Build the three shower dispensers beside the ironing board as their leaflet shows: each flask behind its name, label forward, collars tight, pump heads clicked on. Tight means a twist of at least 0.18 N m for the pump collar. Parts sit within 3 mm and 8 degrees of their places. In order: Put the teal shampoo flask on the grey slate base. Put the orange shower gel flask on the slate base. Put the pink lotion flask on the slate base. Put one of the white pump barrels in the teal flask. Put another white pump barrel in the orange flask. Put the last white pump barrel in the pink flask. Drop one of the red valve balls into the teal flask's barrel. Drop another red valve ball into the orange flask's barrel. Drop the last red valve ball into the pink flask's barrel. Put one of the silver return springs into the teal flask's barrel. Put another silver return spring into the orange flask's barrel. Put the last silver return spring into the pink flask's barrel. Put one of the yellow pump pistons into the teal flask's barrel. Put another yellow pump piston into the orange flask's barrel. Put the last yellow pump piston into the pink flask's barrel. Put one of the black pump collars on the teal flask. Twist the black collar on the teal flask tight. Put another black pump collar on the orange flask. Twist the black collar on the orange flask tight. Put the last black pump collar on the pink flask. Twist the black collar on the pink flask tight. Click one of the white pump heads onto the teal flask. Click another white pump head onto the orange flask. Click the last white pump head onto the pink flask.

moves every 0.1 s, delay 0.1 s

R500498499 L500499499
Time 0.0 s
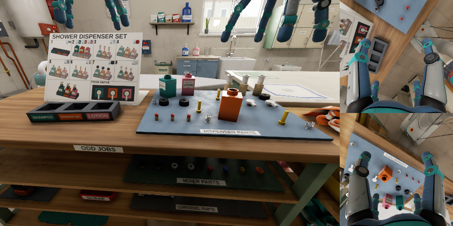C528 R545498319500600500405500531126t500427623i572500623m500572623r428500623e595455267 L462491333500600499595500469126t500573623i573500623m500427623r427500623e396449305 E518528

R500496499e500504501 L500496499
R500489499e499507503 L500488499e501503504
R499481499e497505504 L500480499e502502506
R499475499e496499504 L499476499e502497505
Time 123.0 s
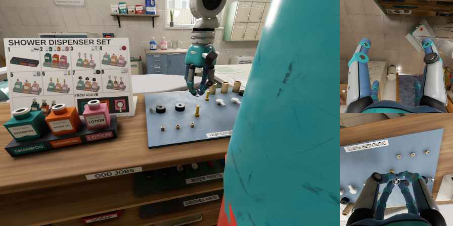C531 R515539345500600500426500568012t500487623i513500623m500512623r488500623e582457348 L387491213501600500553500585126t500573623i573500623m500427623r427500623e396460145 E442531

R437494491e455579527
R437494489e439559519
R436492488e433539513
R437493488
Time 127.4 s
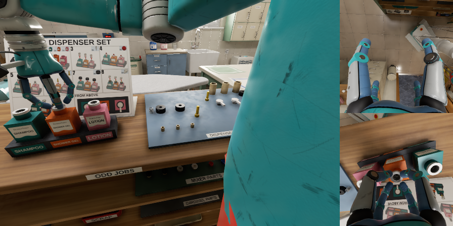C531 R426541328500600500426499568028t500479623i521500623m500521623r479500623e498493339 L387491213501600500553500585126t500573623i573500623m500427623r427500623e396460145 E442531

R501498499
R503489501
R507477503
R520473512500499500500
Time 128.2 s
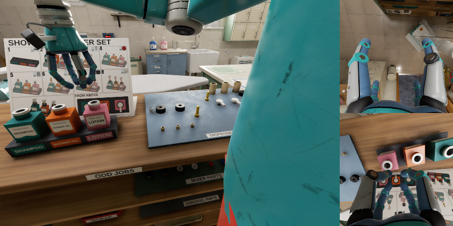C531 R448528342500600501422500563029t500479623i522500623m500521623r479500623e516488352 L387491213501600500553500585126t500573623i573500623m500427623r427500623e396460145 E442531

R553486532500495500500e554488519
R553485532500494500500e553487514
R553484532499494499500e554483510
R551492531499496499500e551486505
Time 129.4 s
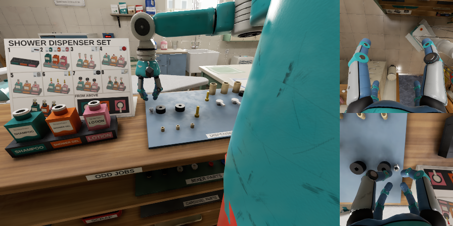C531 R482555364500600500416500554029t500479623i522500623m500521623r479500623e554492356 L387492213501600500553500585126t500573623i573500623m500427623r427500623e396460145 E442531

R500505500
hold
R501499499
hold
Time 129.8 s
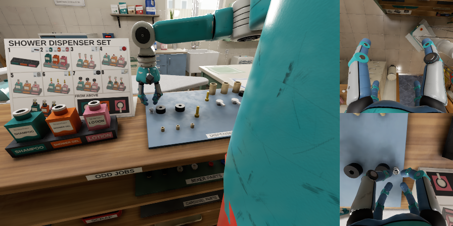C531 R482556364500600500416500554029t500479623i522500623m500521623r479500623e554493356 L387492213501600500553500585126t500573623i573500623m500427623r427500623e396460145 E442531

R500503499500499500500
R500509499500498500500
R500513499500498500500
R500513499500498500500
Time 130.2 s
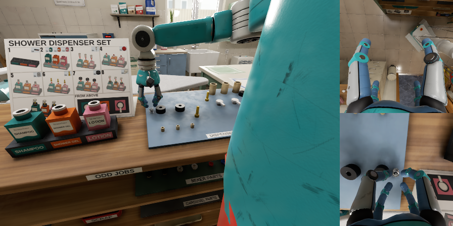C531 R482560363500600500415500552029t500479623i522500623m500521623r479500623e553495356 L387492213501600500553500585126t500573623i573500623m500427623r427500623e396460145 E442531

R500512499
R501511499
R501507500
R501502500
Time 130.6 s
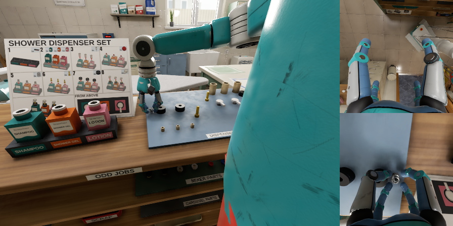C531 R482565363500600500414500551029t500479623i522500623m500521623r479500623e553497355 L387492213501600500553500585126t500573623i573500623m500427623r427500623e396460145 E442531

hold
hold
Rt500502500i498500500m500497500r503500500
Rt500511500i489500500m500489500r511500500
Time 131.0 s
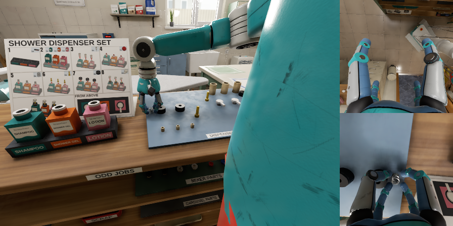C531 R482565363500600500414500551028t500479623i521500623m500521623r479500623e553497355 L387492213501600500553500585126t500573623i573500623m500427623r427500623e396460145 E442531

R500499500t500502499i496500498m500496498r504500498
Rt500501500i498500500m500497500r502500500
Rt500505500i495500500m500495500r505500500
Rt500504501i497500501m500496501r503500501
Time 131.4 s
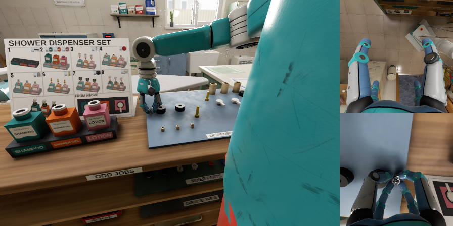C531 R482566363500600500414500551017t500484623i516500623m500515623r485500623e552497355 L387492213501600500553500585126t500573623i573500623m500427623r427500623e396460145 E442531

Rt500505500i495500500m500495500r505500500
Rt500502499i497500499m500496498r503500498
Rt500506497i493500496m500491495r508500496
Rt500506496i492500495m500490494r509500495
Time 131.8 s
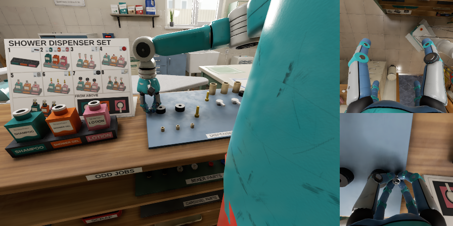C531 R482565363500600500414500551012t500487624i513500623m500512623r487500623e552497355 L387492213501600500553500585126t500573623i573500623m500427623r427500623e396460145 E442531

R501498500
R501487500i493500497m500491496
R500473500m500492496
R500458499
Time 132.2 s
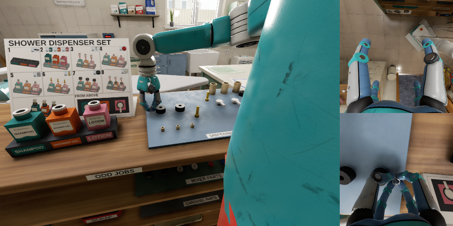C531 R482560363500600500414500551012t500487623i513500623m500512623r488500623e553495356 L387492213501600500553500585126t500573623i573500623m500427623r427500623e396460145 E442531

R500446499
R501439499
R501436499
R496437495
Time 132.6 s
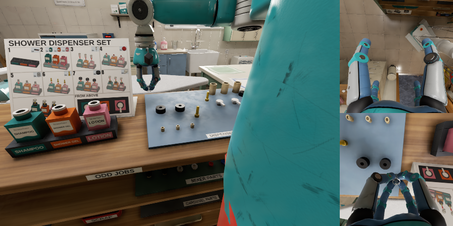C531 R482532363500600500414500551012t500487623i513500623m500512623r488500623e554484358 L387492213501600500553500585126t500573623i573500623m500427623r427500623e396460145 E442531

R489441490e484476504
R474465478e470492502
R460493468e457510499
R453510462
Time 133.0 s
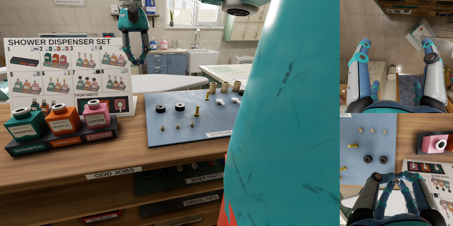C531 R471521355500600500414500551012t500487623i513500623m500512623r488500623e542480359 L387491213501600500553500585126t500573623i573500623m500427623r427500623e396460145 E442531

R452517461
R454516462
R459517465
R470519474
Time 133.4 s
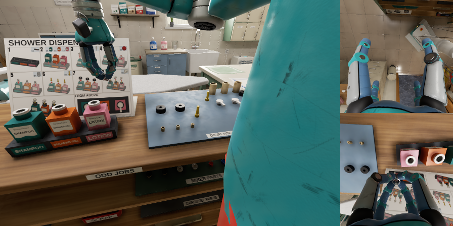C531 R451528339501600500414501551012t500487623i513500623m500512623r488500623e521487354 L387491213501600500553500585126t500573623i573500623m500427623r427500623e396460145 E442531

R483520485
R493513493
hold
R501499500
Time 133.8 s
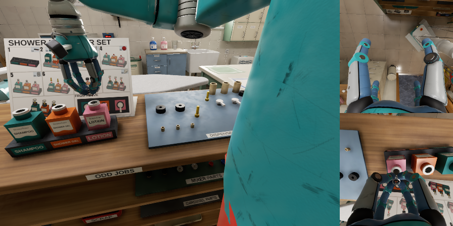C531 R446534335500600500414500551012t500487623i513500623m500512623r488500623e516491351 L387491213501600500553500585126t500573623i573500623m500427623r427500623e396460145 E442531

hold
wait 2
R501499499
R501502499
R501504500
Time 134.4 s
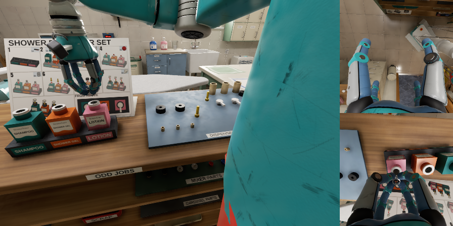C531 R446535335500600500414500551012t500487623i513500623m500512623r488500623e516491351 L387491213501600500553500585126t500573623i573500623m500427623r427500623e396460145 E442531

R501504500
R501504500
R501504500
R501504500
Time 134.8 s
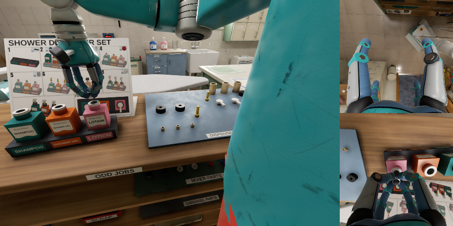C531 R446537335500600500414500551012t500487623i513500623m500512623r488500623e516492351 L387491213501600500553500585126t500573623i573500623m500427623r427500623e396460145 E442531

R500504499
R500503499
R501503500
R501504500
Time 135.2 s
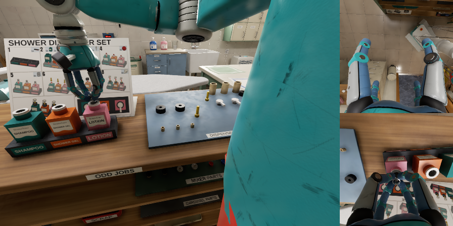C531 R446539335500600500414500551012t500487623i513500623m500512623r488500623e517493350 L387491213501600500553500585126t500573623i573500623m500427623r427500623e396460145 E442531

R501504500
R501503499
hold
hold
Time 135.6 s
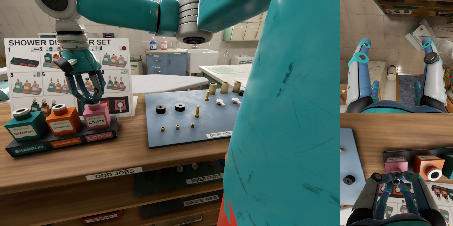C531 R446541335500600500414500551012t500487623i513500623m500512623r488500623e517494350 L387491213501600500553500585126t500573623i573500623m500427623r427500623e396460145 E442531

Rt500505498i493499497m500493497r506499497
Rt500502499i497500499m500497499r503500499
Rt500499500i501500500m500501500r499500500
Rt500498500i502500500m500502500r498500500
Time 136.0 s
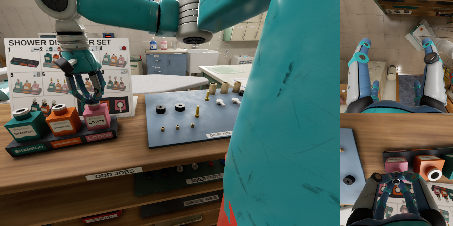C531 R446541335500600500414500551013t500486623i514500623m500513623r487500623e517494350 L387491213501600500553500585126t500573623i573500623m500427623r427500623e396460145 E442531

Rt500497500i503500500m500503500r497500500
Rt500496500i504500500m500504500r496500500
Rt500495500i505500500m500507500r494500500
Ri505500500m500508500
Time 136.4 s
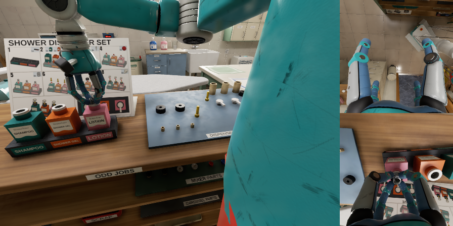C531 R446541335500600500414500551021t500482623i517500623m500517623r483500623e517494350 L387491213501600500553500585126t500573623i573500623m500427623r427500623e396460145 E442531

Rm500505500
Rt500499500m500502500
hold
R503489500m500499500
R508477502
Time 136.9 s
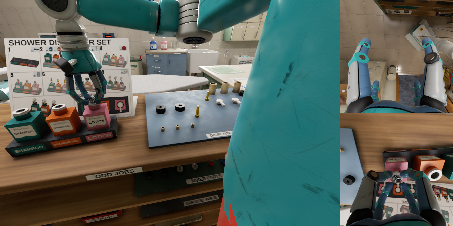C531 R447541335500600500414500551028t500480623i521500623m500521623r480500623e517493351 L387491213501600500553500585126t500573623i573500623m500427623r427500623e396460145 E442531

R524478506
R542489511
R555502514501500500500
R559509515
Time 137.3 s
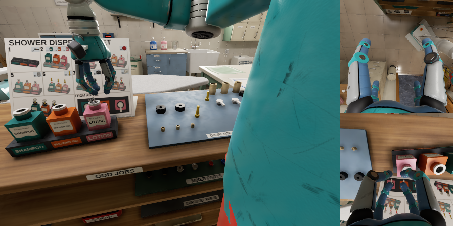C531 R462535339500600501414500551028t500480623i521500623m500521623r479500623e532491356 L387491213501600500553500585126t500573623i573500623m500427623r427500623e396460145 E442531

R560511515e562489507
R560511516e564481503
R561510516
R561510516
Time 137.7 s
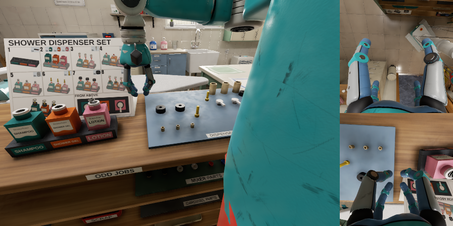C531 R485540345500600501414499551028t500480623i521500623m500521623r479500623e560483357 L387491213501600500553500585126t500573623i573500623m500427623r427500623e396460145 E442531

R561509515
R560508515
R557508515
R553509514
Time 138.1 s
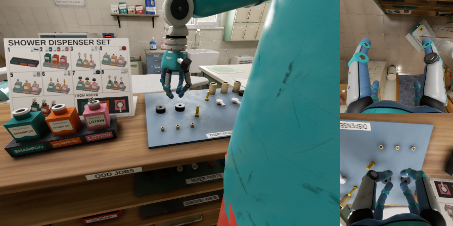C531 R514545353500600501414500551028t500480623i521500623m500521623r479500623e581463350 L387491213501600500553500585126t500573623i573500623m500427623r427500623e396460145 E442531

R540512510
R525514506
R513511504
hold
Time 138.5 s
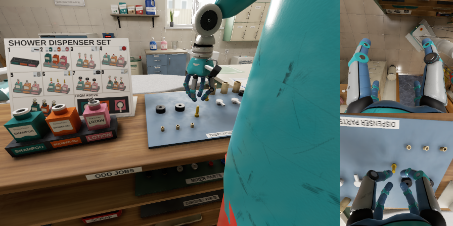C531 R526550356500600500414500552028t500480623i521500623m500521623r479500623e584453346 L387491213501600500553500585126t500573623i573500623m500427623r427500623e396460145 E442531

hold
hold
hold
R500511499t500501500i498500500m500499500r501500500
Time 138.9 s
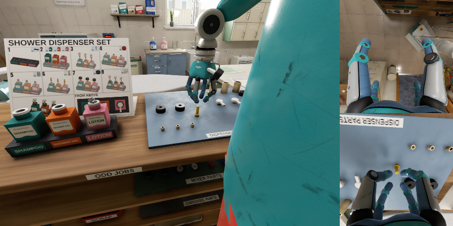C531 R527550356500600501414500552028t500480623i521500623m500521623r479500623e584453346 L387491213501600500553500585126t500573623i573500623m500427623r427500623e396460145 E442531

R499523499t500504499i495500498m500495498r505500498
R500526500t500501500i499500500m500499500r501500500
R500521501
R501512499i501500501m500501501r499500501
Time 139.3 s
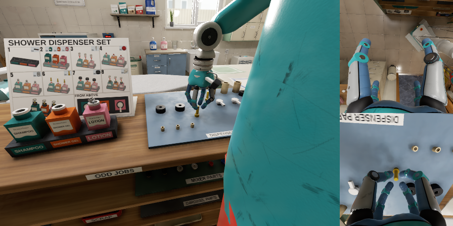C531 R526559356500600500414500552023t500482623i518500622m500518622r482500623e584463349 L387491213501600500553500585126t500573623i573500623m500427623r427500623e396460145 E442531

hold
hold
R500499500
Rt500504500i496500500m500496500r504500500
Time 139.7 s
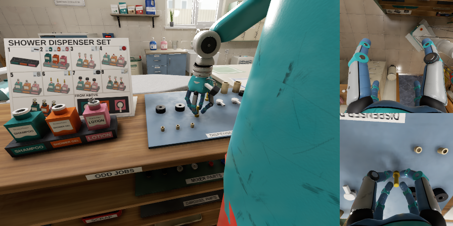C531 R526562356500600500414500552025t500481623i519500623m500519623r481500623e584464349 L387491213501600500553500585126t500573623i573500623m500427623r427500623e396460145 E442531

R500498500t500505500i495500500m500495500r505500500
Rt500505500i495500500m500495500r505500500
R500498500t500505500i495500500m500495500r506500500
Rt500505500i495500500m500495500r506500500
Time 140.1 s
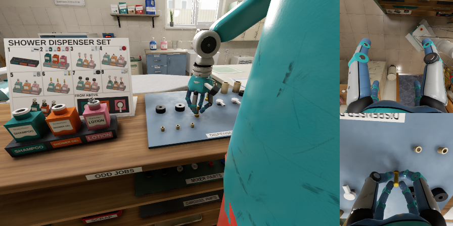C531 R526561356500600500414500552015t500486623i515500623m500515623r485500623e584464349 L387491213501600500553500585126t500573623i573500623m500427623r427500623e396460145 E442531

Rt500505500i494500500m500495500r506500500
Rt500505500i494500500m500494500r506500500
Rt500502500m500498500
Rt500503497i494500496m500494496r506500496
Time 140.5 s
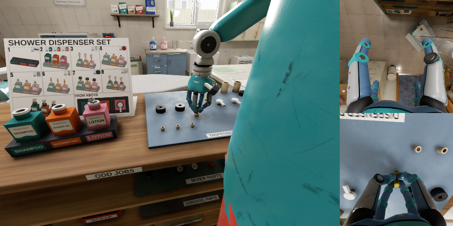C531 R526561356500600501414500552007t500490624i510500625m500511625r490500625e584464349 L387491213501600500553500585126t500573623i573500623m500427623r427500623e396460145 E442531

Rt500506496i490500494m500490494r510500494
R500498500i491500494r510500494
R496487498m500492496r509500495
R489475496
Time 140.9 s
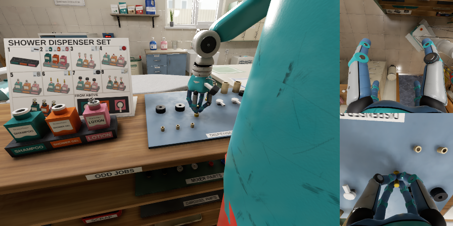C531 R526561356500600500414500552006t500491623i510500623m500510623r491500624e584463349 L387491213501600500553500585126t500573623i573500623m500427623r427500623e396460145 E442531

R474471492
R458472488
R447477485
R442480484
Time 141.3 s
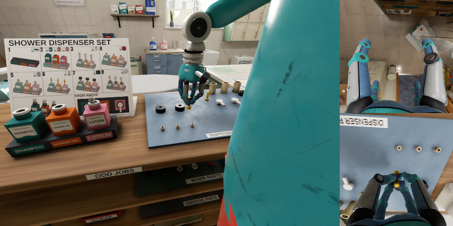C531 R512549352500600501414500551006t500491623i510500623m500510623r491500624e578472353 L387491213501600500553500585126t500573623i573500623m500427623r427500623e396460145 E442531

R441481484e451540515
R441481483
R441481483
R442481483
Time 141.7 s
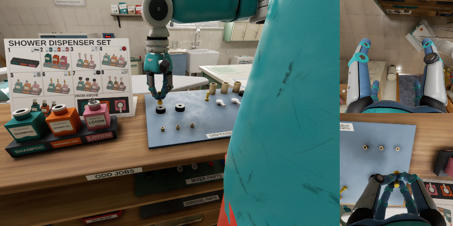C531 R486542345500600500414500551006t500491623i510500623m500510623r491500623e554487357 L387492213501600500553500585126t500573623i573500623m500427623r427500623e396460145 E442531

R442482483500500501500
R441483482
R441485482
R440487482
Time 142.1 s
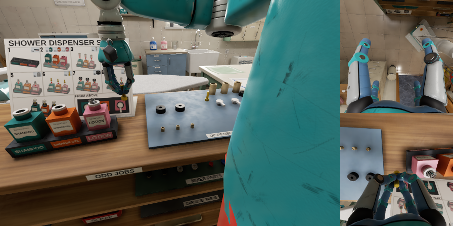C531 R460535338500600500414500551006t500491623i510500623m500510623r491500624e527491354 L387492213501600500553500585126t500573623i573500623m500427623r427500623e396460145 E442531

R440489482
R440490482
R440491482
R441492483
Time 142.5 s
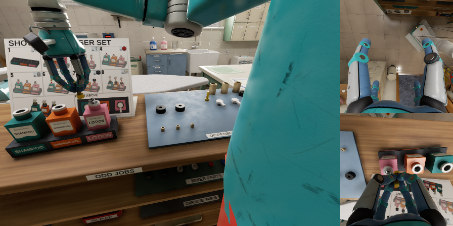C531 R434531330500600500414500551006t500491623i510500623m500510623r491500624e501488343 L387492213501600500553500585126t500573623i573500623m500427623r427500623e396460145 E442531

R444494484
R449497485499500501500
R461503488
R474509493
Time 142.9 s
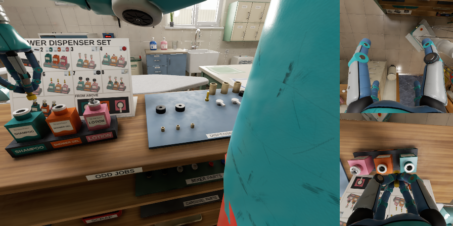C531 R409530323501600499414501551006t500491623i510500623m500510623r491500624e481482324 L387492213501600500553500585126t500573623i573500623m500427623r427500623e396460145 E442531

R488507497
R497502499
hold
hold
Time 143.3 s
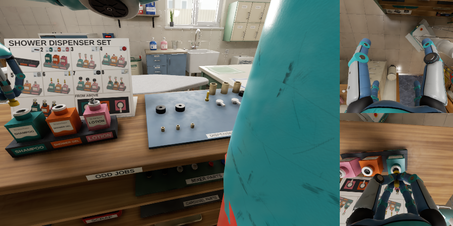C531 R405532322500600500414500551006t500491623i510500623m500510623r491500624e478481320 L387492213501600500553500585126t500573623i573500623m500427623r427500623e396460145 E442531

hold
R502500500
R502502501
R502504501
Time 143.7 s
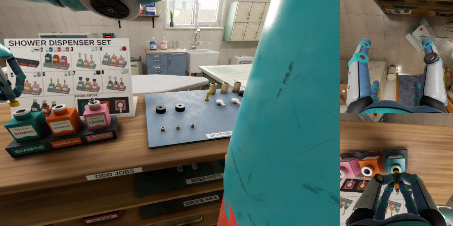C531 R405533323499600500414500551006t500491623i510500623m500510623r491500624e478482320 L387492213501600500553500585126t500573623i573500623m500427623r427500623e396460145 E442531

R502504500
R501504500
R501504500
R501504499
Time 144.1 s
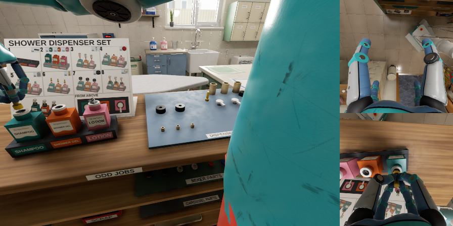C531 R406535323500600500414500551006t500491623i510500623m500510623r491500624e478483320 L387492213501600500553500585126t500573623i573500623m500427623r427500623e396460145 E442531

R501503499
R501503499
R501504500
R501504500
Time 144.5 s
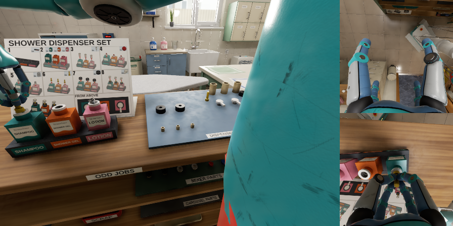C531 R406538323499600500414500551006t500491623i510500623m500510623r491500624e479484320 L387492213501600500553500585126t500573623i573500623m500427623r427500623e396460145 E442531

R501503500
R501503499
R501504499
hold
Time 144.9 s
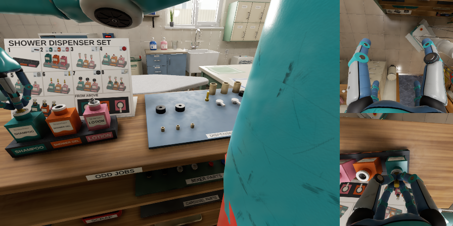C531 R406539323499600500414500551006t500491623i510500623m500510623r491500623e478485319 L387492213501600500553500585126t500573623i573500623m500427623r427500623e396460145 E442531

hold
R501499500i492499496r509499495
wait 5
R501498500t500502499i496499498m500496498r505499498
Rt500499500i499500500m500499500r501500500
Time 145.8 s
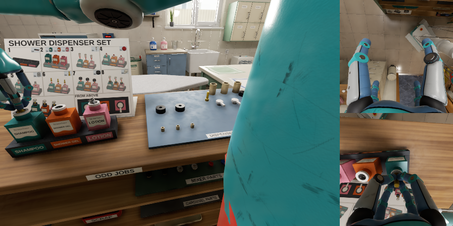C531 R406539323499600500414500551006t500491623i510500623m500510623r491500623e479485320 L387492213501600500553500585126t500573623i573500623m500427623r427500623e396460145 E442531

R501497500t500498500i501500500m500501500r498500500
Rt500497500i503500500m500503500r497500500
R500496499t500497499i504500499m500504499r496500499
R501493499t500493500i508500500m500508500r492500500
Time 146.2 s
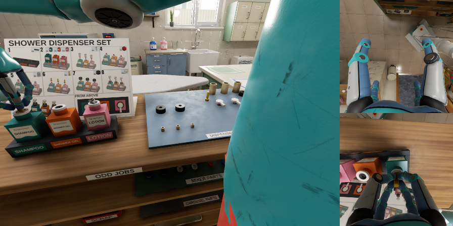C531 R406538323499600500414500551013t500487623i513500623m500513623r487500623e479485320 L387492213501600500553500585126t500573623i573500623m500427623r427500623e396460145 E442531

R502483500r493500500
R506472502
R520468509t500498500i502500500m500502500
R537473518
